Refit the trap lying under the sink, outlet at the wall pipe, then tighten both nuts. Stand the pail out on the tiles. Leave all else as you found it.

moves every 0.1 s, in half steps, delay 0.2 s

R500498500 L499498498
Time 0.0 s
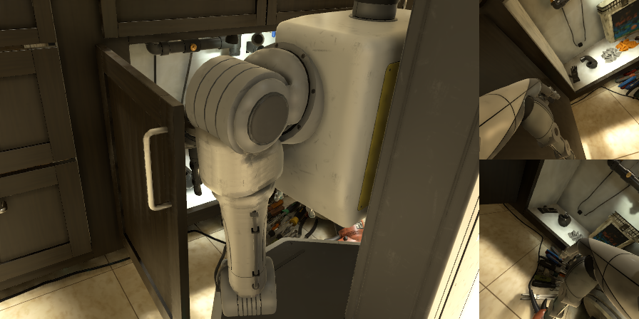C528 R546668499500600500434500575103t509490633i525612635m507613635r489613631e649621463 L473622454500600500566500425104t509510633i525388635m506387635r489387631e509639388

hold
R496492501507494502500e502500491
R490482507514488506500e504502478
R485472513524482510500e504502463
R483462519534474511500e507502450
R483450521547466512500e510500437
R488438524559462511500e513496426
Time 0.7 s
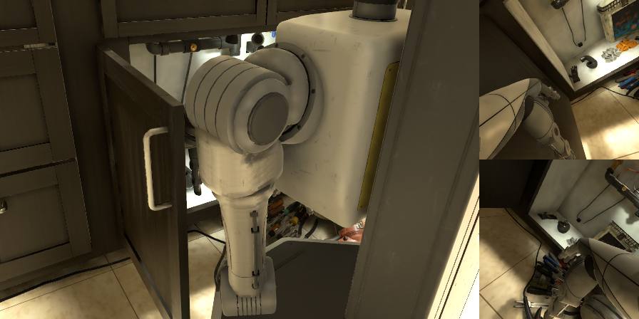C528 R544665501496599509429491569103t509490633i525612635m507613635r489613631e650621459 L473622454500600500566500425104t509510633i525388635m506387635r489387631e509639388

R494426522572460505500e511492414
R503418518582460498500e509488404
R511414509590460489500e507484398
R515416496597460481500e505480397
R517420481601460474500e500474394
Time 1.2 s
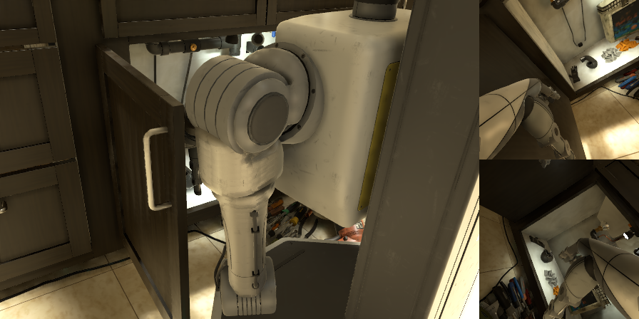C528 R541647508480580557412460526103t509490633i525612635m507613635r489613631e652620440 L473622454500600500566500425104t509510633i525388635m506387635r489387631e509639388

R518430466599460468500
R516446452594462464500e492468405
R514462444587464461500e490468411 L500500500
R513474440575466465500e489468422
R511488441564468468500e491470436
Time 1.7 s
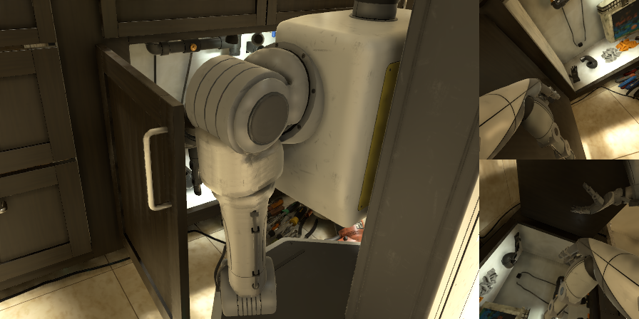C528 R545626504463518591407490465103t509490633i525612635m507613635r489613631e653613414 L473622454500600500566500425104t509510633i525388635m506387635r489387631e509639388

R506496446551472473500e492476450
R505500457538478479500e492482463
R504502470525486487500e495486474
R502502485512492492500e499492488
R500500494e499498498
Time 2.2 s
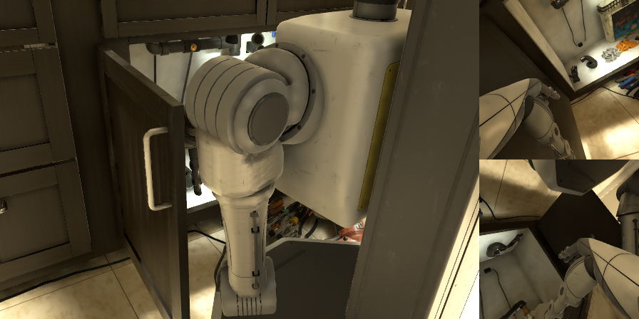C528 R546621488439484578424540449103t509490633i525612635m507613635r489613631e650605397 L473622454500600500566500425104t509510633i525388635m506387635r489387631e509639388

hold
hold
hold
Le493502496
Le475504490
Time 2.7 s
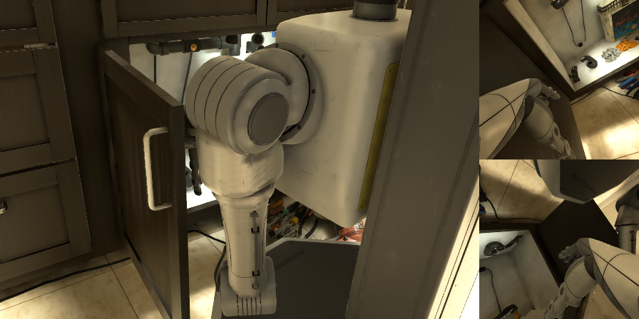C528 R546621487437483576426543448103t509490633i525612635m507613635r489613631e650605397 L473622454500600500566500425104t509510633i525388635m506387635r489387631e509639388

Le471504492
hold
hold
hold
B500495498
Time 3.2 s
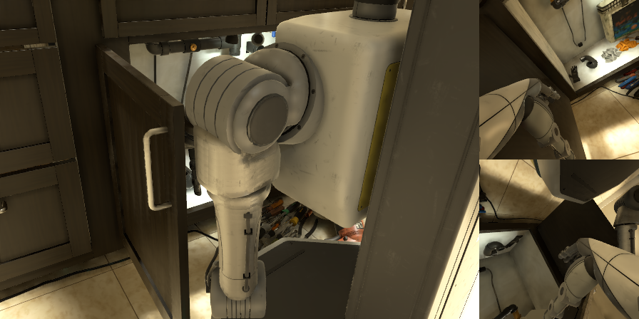C528 R546621487437483576426543448103t509490633i525612635m507613635r489613631e650605397 L473622454500600500566500425104t509510633i525388635m506387635r489387631e505640387

B499485495
B498472491
B496459487
B495449484
B495442482
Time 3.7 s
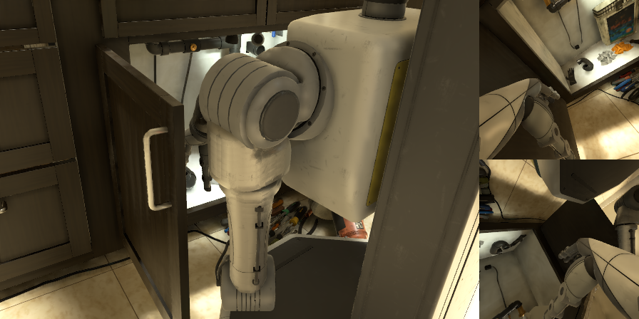C528 R554621492438483577425543450103t509490633i525612635m507613635r489613631e655605399 L480622461500600500565500424104t509510633i525388635m506387635r489387631e509640391

B495438480
B494435479
B494436480
B494439481
B495445482
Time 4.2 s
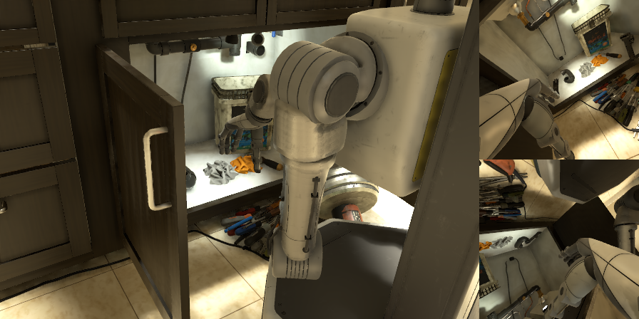C528 R591621512445483581421543456103t509490633i525612635m507613635r489613631e686605413 L515622487500600500558500419104t509510633i525388635m506387635r489387631e540640417

B496454485
B497465489
R498498499 B498477493
B499489496
hold
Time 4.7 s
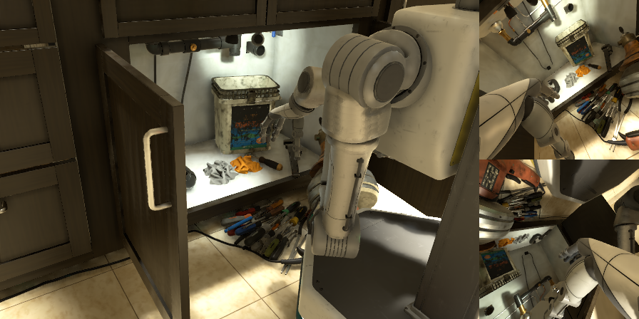C528 R614621523448483584419543459103t509490633i525612635m507613635r489613631e703605419 L537622501500600500554500416104t509510633i525388635m506387635r489387631e557640429

hold
hold
hold
hold
hold
R500502500 L500504500
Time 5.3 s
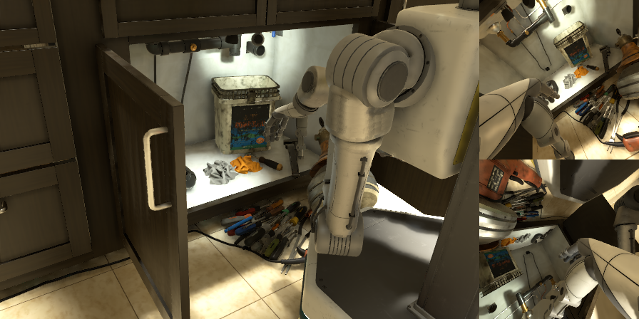C528 R615621523449483584419543460103t509490633i525612635m507613635r489613631e705605419 L538622502500600500554500416104t509510633i525388635m506387635r489387631e560640431

R500516500e500516500 L500516500e500516500
R500532500e500534500 L499532498e499534502
R499540498e502544499 L499542498e499544504
R499538498e502542501 L500538500e499542504
R500528500e502530501 L500526500e501530504
hold
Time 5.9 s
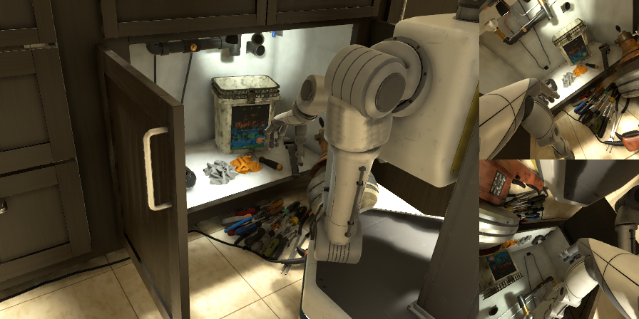C528 R615627523449483584419543460103t509490633i525612635m507613635r489613631e705611419 L538628502500600500554500416104t509510633i525388635m506387635r489387631e560646431

hold
hold
hold
L492494515505498505500e473502501
L481486534513496511500e448502506
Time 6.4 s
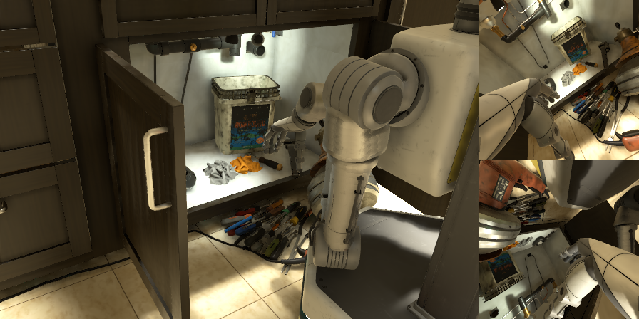C528 R616631524449483584419543460103t509490633i525612635m507613635r489613631e705614419 L538631502500600500554500416104t509510633i525388635m506387635r489387631e560650431

L470480556519496517500e444498514
L465478574521496523500e451494518
L457484593519502530500e444490524
L450496605513508538500e422486526
L440514606503514541500e371472528
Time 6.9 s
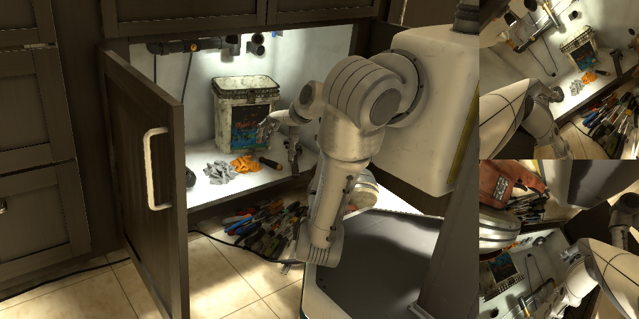C528 R616631524449483584419543460103t509490633i525612635m507613635r489613631e705614419 L531627516485598513555519419104t509510633i525388635m506387635r489387631e546648436

L428528599492518540500e345458526
L412540587486518531500e386460523
L405546578481518522500
L398548568482518509500
L392548561485518498500
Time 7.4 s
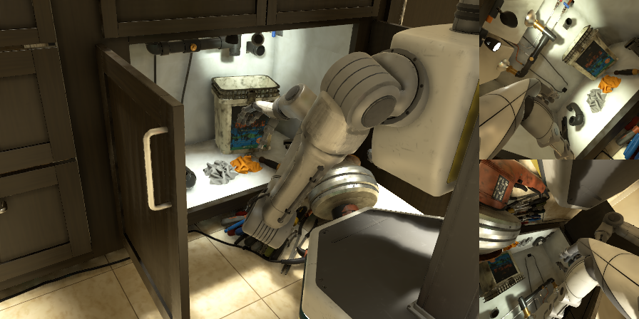C528 R615631524449483584419543460103t509490633i525612635m507613635r489613631e705614419 L514632540458590513537530412104t509510633i525388635m506387635r489387631e521641443

R499498498 L389548556493518483500
L386546552503516472500
L382542547514510461500
L380542548521504455500
L387552550518496453500
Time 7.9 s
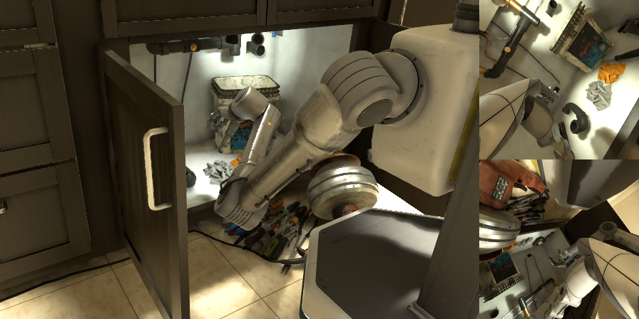C528 R615631523449483584419543460103t509490633i525612635m507613635r489613631e705614419 L487645557465593509524518405104t509510633i525388635m506387635r489387631e505632447

L402564550512490459500
L426574541494490472500
L452576528478492487500
L473560514475496499500
L484540502478498504500
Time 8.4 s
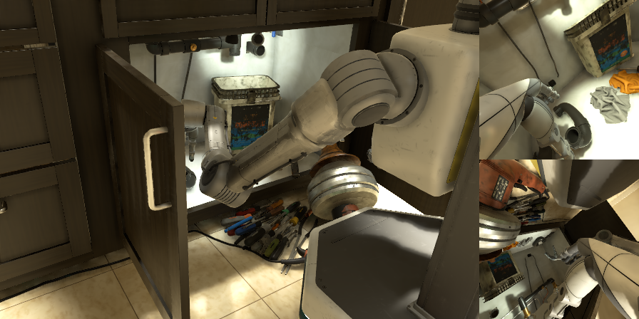C528 R615631523449483584419543460103t509490633i525612635m507613635r489613631e705614419 L460663571501599513534512407104t509510633i525388635m506387635r489387631e497619461

L491518498487498504500
hold
hold
hold
hold
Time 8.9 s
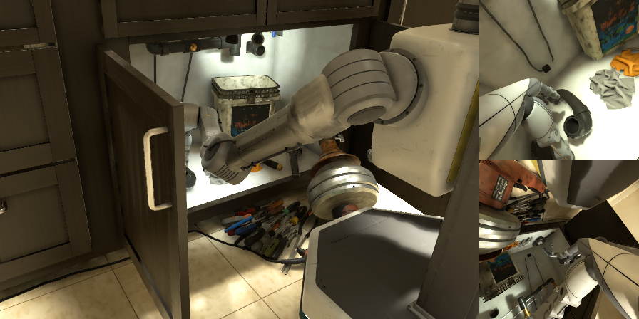C528 R615631523449483584419543460103t509490633i525612635m507613635r489613631e705614419 L457671571500600500536500407104t509510633i525388635m506387635r489387631e498615467

hold
L502498499
L502496499
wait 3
L499512498500502500500t500497501i500503501m500503500r500503500
L498528499t501493501i500507501m500507500r500507500
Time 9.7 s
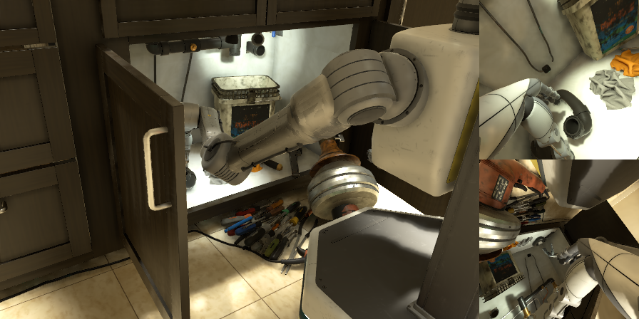C528 R615631523449483584419543460103t509490633i525612635m507613635r489613631e705614419 L457671571500600500536500407104t509510633i525388635m506387635r489387631e498616467

L498546499500502500500t502490500i500510500m500510500r500510500
L498554499501502502500t502490500i500510500m500511500r500511500
L499552498t501491499i500509499m500511500r500510500
L500542500t501491500i500509500m500511500r500510500
L500532500t502490500i500510500m500511500r500510500
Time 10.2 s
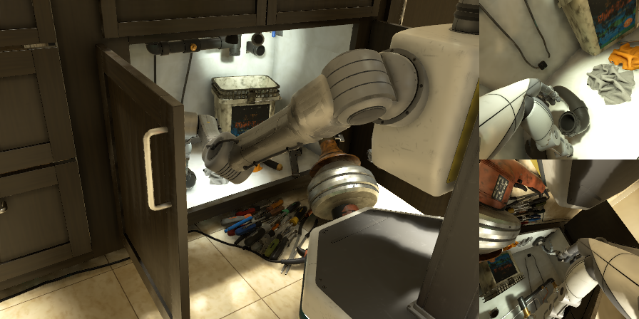C528 R615631523449483584419543460103t509490633i525612635m507613635r489613631e705614419 L456680571500600499535500406085t510499634i525399636m506398635r489397631e500616469

L500524500t502490500i500510500m500511500r500511500
L502512499t502489500i500511500m500511500r500511500
Lt502490500i500511500m500510500r500511500
L499498498t501491501i500505500m500499500r500505500
Lt500501500i500501500m500501500r500505500
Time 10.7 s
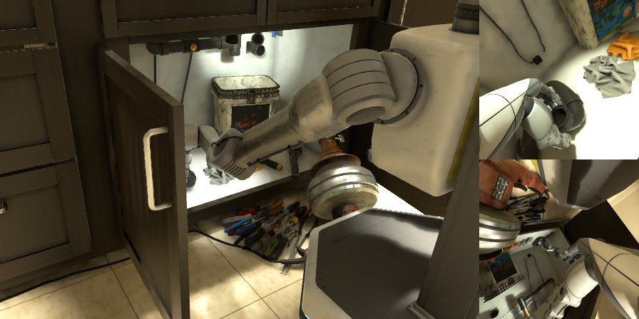C528 R615631523449483584419543460103t509490633i525612635m507613635r489613631e705614419 L456688571499600500535500406050t513483634i525416636m506416635r489416631e503615473

Lt501486497i499508498m500505498
Lt502470492i499518496m500511497
Lt504459487i498524494m500514497
Lt504461487m500513497
Lt504459486i497526493m500515496r500503500
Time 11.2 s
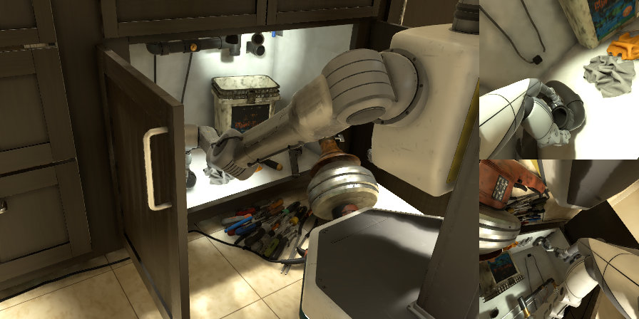C528 R615631523449483584419543460103t509490633i525612635m507613635r489613631e705614419 L456688571499600500535500406046t514480634i525419635m506417635r489423631e503615472

Lt504460486
Lt504460486
Lt504460486i498527493
Lt504460486
Lt504460486
Lt503461487i497526493m500515496
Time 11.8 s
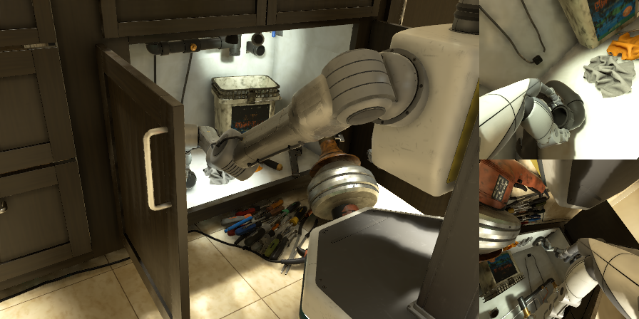C528 R615631523449483584419543460103t509490633i525612635m507613635r489613631e705614419 L456688571499600500535500406045t514479634i525419635m506417635r489426631e503615472

Lt503462488
Rt500501500i500498500m500498500r500498500 L502496499t503464489i496525494m500514497
Rt501505501i500495501m500495500r500495500 L503478497t503464489
Rt501506500i500494500m500495500r500495500 L504454493t503465489i497524494
Rt501505500i500495500m500495500r500495500 L509424489499502498500t503466489e472510458
Rt500505501i500498500m500498500 L517404485499502496500t503467490i498523494m500513496e467506455
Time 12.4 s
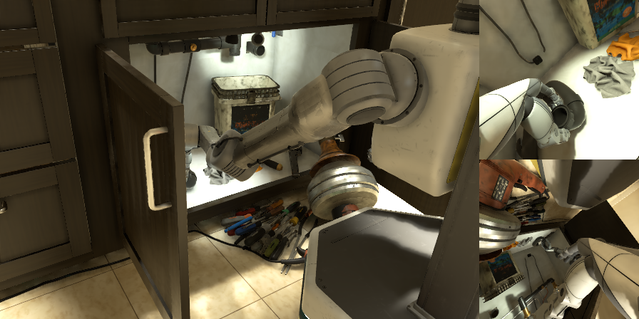C528 R615631524449483584419543460099t509493634i525608636m506609635r489610631e705614419 L457686571499600499535500406045t514479634i525418636m506417636r489426631e501617469

R500500500t501520501i500490501m500493500r500498500 L533398478497500490500t502469491e472504460
Rt500501500i500499500m500498500r500499500 L553406473495500481500t502469491i497522494e481502468
Rt499495499i500502500 L571418470491500474500t502470492
R500498500i500505499m500502500 L583430469489500468500t502470492
L588436467488502464500t502468491
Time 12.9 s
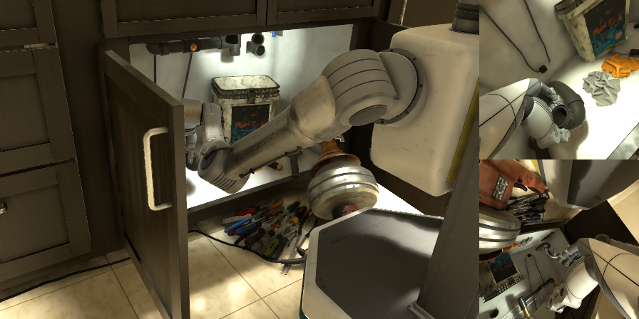C528 R615631524449483584419543460081t511505635i525601636m506603635r489606631e705614419 L466663565509600496534493406045t514479634i525419636m506417636r489426631e495618460

Rt500499500 L590438467488502464500t503467490i498523494
L593442468486502464500t503464489i498524494m500513496
L592446466486500464500t503462488i498525493m500514496
R500500500 L594450465488500464500t503462488i497526493
L596454465488502464500t503462488
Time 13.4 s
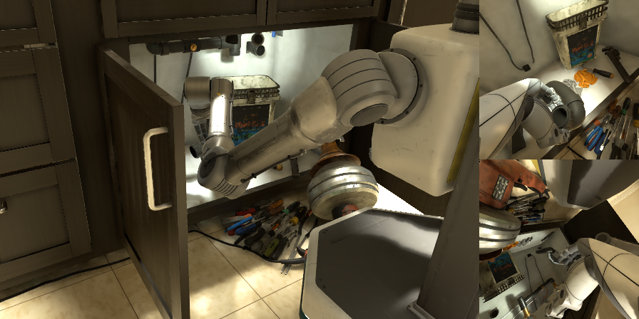C528 R615631524449483584419543460091t510497634i525604635m506605635r489606631e705614420 L488648557535593486530475408045t514479634i526419636m506418636r489426631e496620458

L599458466488502464500t503463488i497525493
L600460464488500464500t503463488e505512488
R500498500 L602464463488500464500t503464488e478500473
L602466463488502464500t503464488e471494469
L604468463488502464500t503464489e491506475
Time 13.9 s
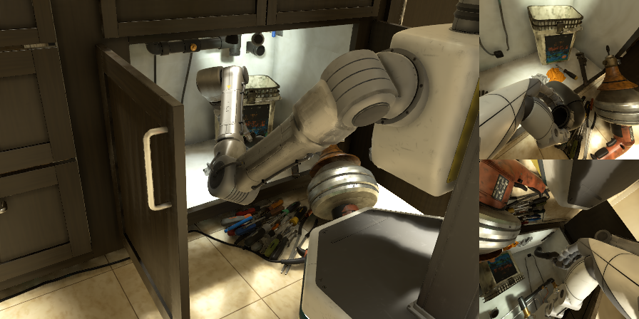C528 R615631524449483584419543460090t510497634i525604635m506605635r489606631e705615420 L514637547561576477519457412045t514479634i526419636m506418636r489426631e501625457

L603468461488500464500t503464489e498510478
L604468463488500464500t503464489e513518480
L603468461488502464500t503465489i497524493
R498500501 L604468463488502464500t502466490i497524494m501513497
L604470463488500464500t502466490
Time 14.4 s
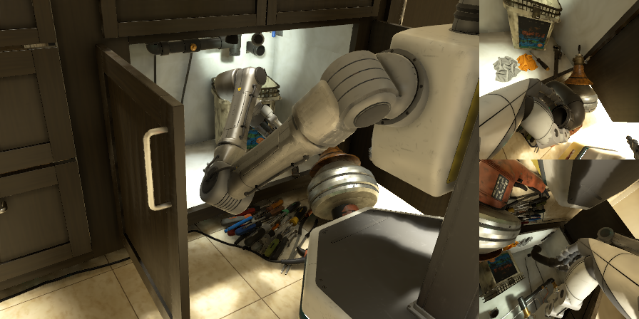C528 R615631524449483584419543460090t510497634i525604635m506605635r489606631e705615420 L542628536580551469504444417045t514479634i525419636m506418636r489426631e499626450

L606468462488500464500t502466490
L603470461488500466500t502467490i498523494
L600472464491500467500t502467490
L592474466491500467500t502467490e539526477
L573476471492500473500t502467490e523518479
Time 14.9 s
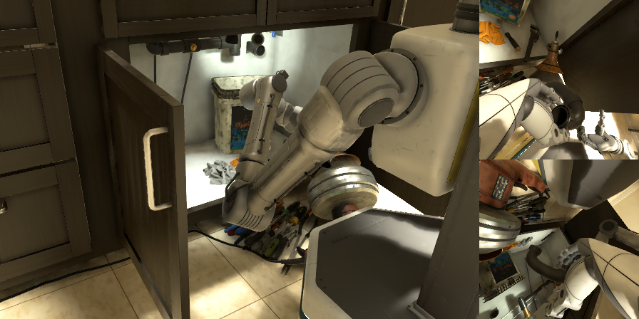C528 R615631524449483584419543460090t510497634i525604635m506605635r489606631e705615420 L569619526591521465486436424045t514479634i525419636m506418636r489426631e512636446

L552484479495500481500t502467490
L528490490497500490500t502467491
L510496497t502467491
Lt502467491
L499498498t502467490
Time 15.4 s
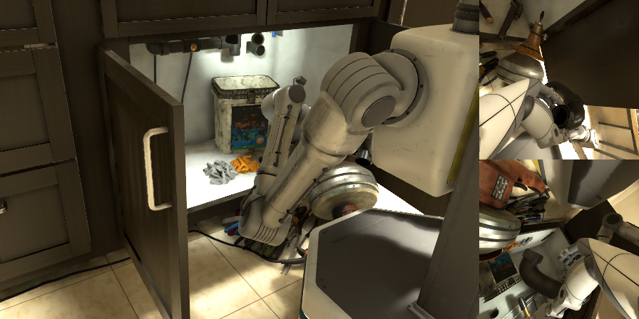C528 R615631524449483584419543460090t510497634i525604635m506605635r489606631e705615420 L587613519593501464473435429045t514479634i525419636m506418636r489426631e520641442

Lt502468490
Lt502468490
R499498498 Lt502465489i498524493m500514496
L499498498t502463488i497525493
L499498498501500498500t502463488i497526493
Lt502463488
Lt502462488
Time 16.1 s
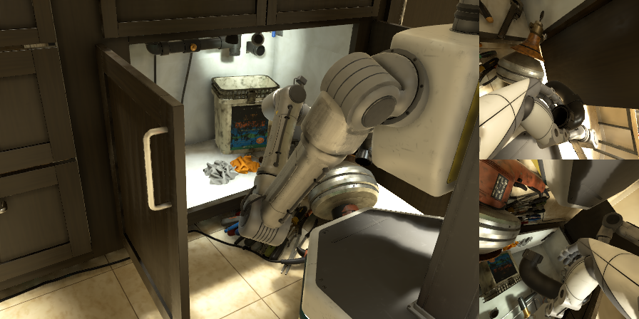C528 R615631524449483584419543460090t510497634i525604635m506605635r489606631e705615420 L587613519593500464473435429045t514479634i525419636m506418636r489426631e520641442

Lt502462488
R497496505t500502500i500496500m500496500r500496500 Lt502463488i498525493
R490494515502502501500t501504500i500494500m500495500r500495500 Lt502464488
R481492530i500494500m500495500r500495500 Lt502465489
R474492542501502502500t501503500i500494500m500495500r500495500 Lt502465489i498524493
R471490552501502502500t501504500i500494500m500495500r500495500 Lt501465490i498524494
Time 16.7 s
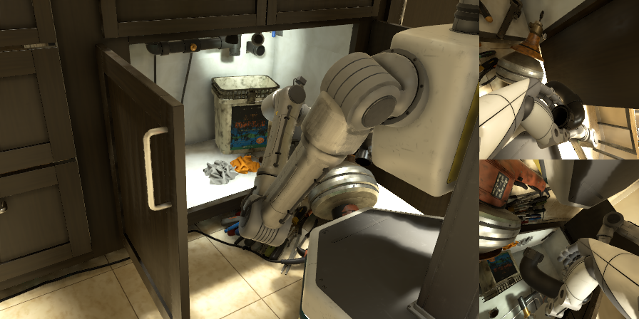C528 R613630526450482584419543461083t510500634i525600635m506601635r489602631e705618425 L587613519593500464473436429045t514479634i525419636m506418636r489426631e520641442

R467486555i500494500m500495500r500495500 Lt501465490m501513497
R470486550t501504500i500494500m500495500r500495500 Lt501465490
R474488542t501504500i500494500m500495500r500495500e504530574 Lt501466490i497523494
R481492534t501504500i500494500m500495500r500495500e496524553 Lt501467490m500512497
R484494525t501504500i500495500m500495500r500495500e495518543 Lt501467490
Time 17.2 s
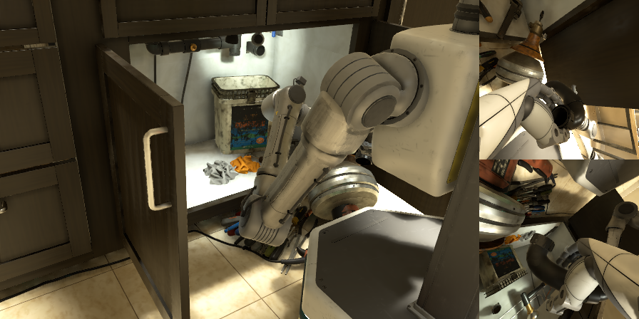C528 R606627540451481585418542462069t511506634i525590635m506593635r489594631e709629447 L587613519593500464473436429045t514479634i526419636m507418636r489426631e520641442

R490494515t501504500i500495500m500495500r500495500e500510529 Lt501467490
Rt501504500i500495500m500495500r500495500 Lt501465489i498524493m501513496
Rt501505500i500495500m500495500r500495500 Lt502464488i498525493
Rt501505500i500495500m500495500r500495500 Lt502464488
Rt501505500i500496500m500495500r500495500 Lt502463488
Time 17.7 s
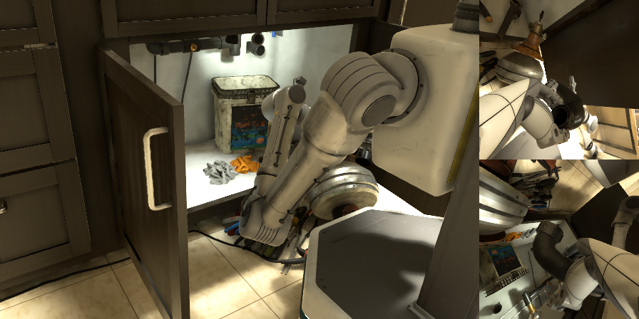C528 R603626545451481585418542462056t512511634i525583635m506586635r489587631e708631453 L587613519593500464473436429045t514479634i525419636m506418636r489426631e520641441

Rt501505500i500496500m500495500r500495500 Lt502463488
Rt501505500i500496500m500495500r500495500 Lt502463488
Rt501505500i500496500m500495500r500495500 Lt502463488
Rt501504500i500496500m500495500r500495500 Lt502463488
Rt501504500i500496500m500495500r500495500 Lt502464489
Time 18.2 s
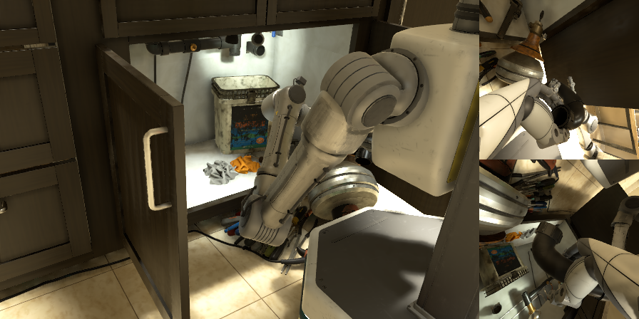C528 R603626545451481585418542462040t514520634i525575635m506577635r489578631e708631453 L587613519593500464473436429045t514479634i526419636m507418635r489426631e520641441

Rt501504500i500496500m500495500r500495500 Lt502464489
Rt501504500i500501500m500495500r500495500 Lt502464489
Rt501504500m500495500r500495500 Lt502464489m500513497
Rt501504500m500495500r500495500 Lt502464489
Rt501504500m500495500r500495500 Lt502464489
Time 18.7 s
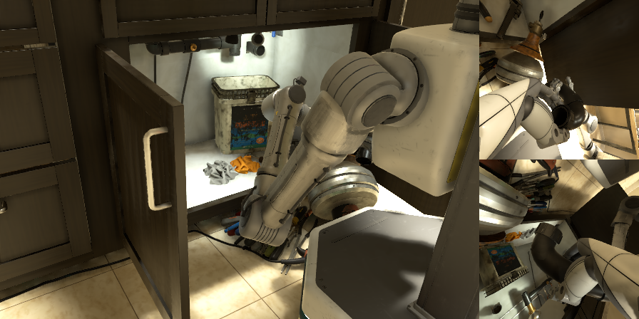C528 R603626545451481585418542462028t515526634i525572635m506569635r489570631e708631453 L587613519593500464472436429045t514479634i526419636m507418635r489426631e520641441

Rt501504500m500495500r500495500 Lt502465489
Rt501504500m500495500r500495500 Lt502465489
Rt501504500m500495500r500495500 Lt502465490i497524494
Rt501504500m500495500r500495500 Lt502465489
Rt501504500m500495500r500497500 Lt502465489
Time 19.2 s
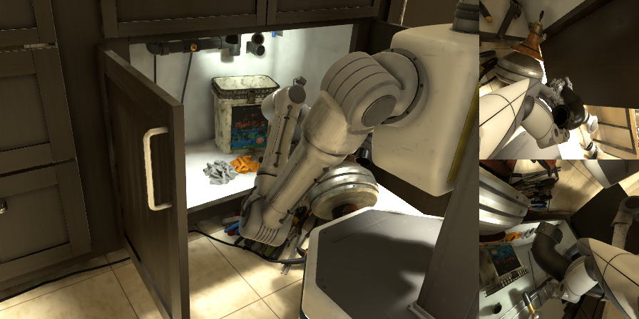C528 R603626545451481585418542462019t515532634i525573635m506561636r489562631e708631453 L587613519593500464473436429045t514479634i526419636m507418635r489426631e520641441

Rt501504500m500496499r500501500 Lt501465490
Rt501503500 Lt501466490
Rt500501500m500499500 Lt501466490
Rt501516495i499490498m500495498r500497499 Lt501466490 B500500503
Rt504532486i498481494m500490495r500495498 Lt501466490 B500501511
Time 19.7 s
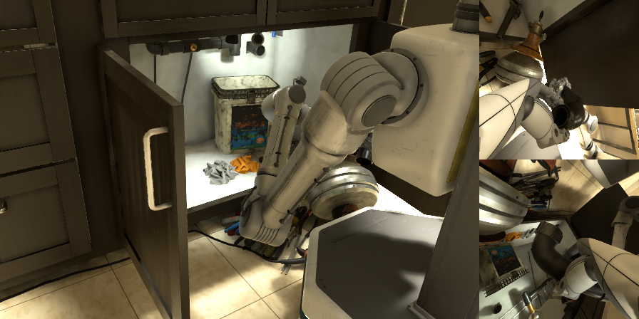C528 R603626545451481585418543462011t516537634i525573635m506556635r489561632e708631453 L587613519593500464472436429045t514479634i526419636m507418636r489426631e520641441

Rt505541477i498476491m499486492r500493497 Lt501466490 B501502522
Rt504537479i498480492 Lt501466490 B501503534
Rt504534481i498484494m498487493 Lt501466490 B501504545
Rt503533482i498486495 Lt501466490 B501504555
Rt503534482i499486496 Lt501466490 B501505563
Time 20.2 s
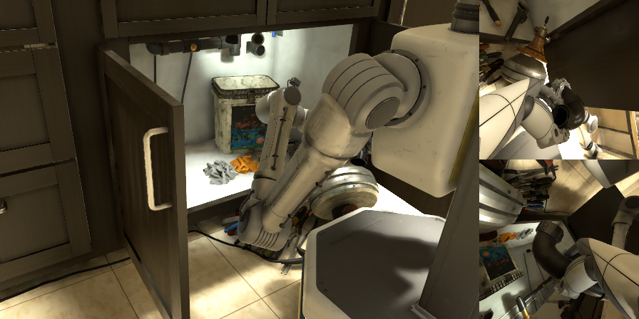C528 R595626544446481582420542457000t518544631i524564632m508554634r489557630e706631458 L581613517595500469477435427045t514479634i525419636m506418636r489426631e519641436

Rt503534482 Lt501466490 B501506570
Rt503534482 Lt501466490 B501506575
Rt503534481m500489494 Lt501466490 B501506579
Rt503534481 Lt501466490 B501507580
Rt503534482 Lt501466490 B502507580
